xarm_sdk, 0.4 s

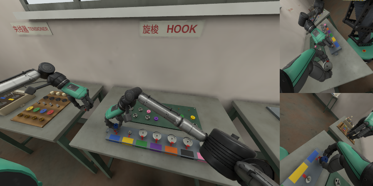R 384 212 79, -1 0 -100, -22 98 0, 18, tips 15 30 124, 24 63 125, 6 64 125, -10 42 56, -22 42 51. L 407 388 153, 0 0 -100, -8 100 0, 35, tips 15 -22 124, 24 -71 125, 6 -72 125, -10 -42 56, -22 -42 51. Base. Camera 126 19 524, 76 18 -62, 21 -98 -2
right.set_servo_cartesian([383.8, 212.5, 79.1, 179.8, -0.5, -167.5])
right.set_gripper_position(158)
right.move_thumb(14.7, 30.2, 123.9)
right.move_index(23.5, 62.5, 124.9)
right.move_middle(5.7, 63.5, 124.7)
right.move_ring(-10.0, 42.1, 56.2)
right.move_little(-21.9, 41.8, 50.7)
left.set_servo_cartesian([406.8, 387.7, 152.6, 179.7, 0.1, -175.5])
left.set_gripper_position(311)
left.move_thumb(15.2, -21.6, 124.2)
left.move_index(23.6, -71.3, 125.1)
left.move_middle(6.2, -72.3, 125.2)
left.move_ring(-9.7, -42.2, 56.1)
left.move_little(-21.9, -41.8, 51.2)
base.move(0.0, 0.0, 0.0)

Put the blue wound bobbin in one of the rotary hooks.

right.set_servo_cartesian([384.9, 212.1, 70.9, 179.8, -0.5, -167.5])
right.set_gripper_position(28)
right.move_thumb(16.2, 41.6, 120.5)
right.move_index(22.7, 57.0, 123.3)
right.move_middle(5.5, 57.3, 122.1)
right.move_ring(-10.5, 41.6, 56.9)
right.move_little(-21.5, 41.8, 50.5)
left.set_servo_cartesian([406.8, 387.7, 152.7, 179.8, 0.1, -175.5])
left.set_gripper_position(181)
left.move_thumb(16.3, -33.1, 122.0)
left.move_index(22.8, -65.7, 124.1)
left.move_middle(6.2, -64.7, 123.2)
left.move_ring(-9.9, -41.5, 56.2)
left.move_little(-21.3, -41.0, 51.9)
base.move(0.0, -0.1, 0.0)
